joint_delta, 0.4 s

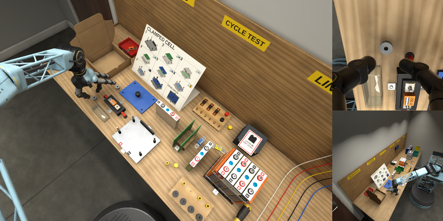R joints 18 56 -33 76 32 58 37, 709 -478 857, -1 1 -100, -5 -100 -1, 36, tips 0 -31 176, 30 124 157, 0 29 178, -30 124 157. Torso joints 470. Base. Camera 71 -358 1712, 29 -35 -89, -71 -70 4

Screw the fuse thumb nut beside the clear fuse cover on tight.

R501515507494507488504501t500500500i500499501m500499501r500500500 B500500500
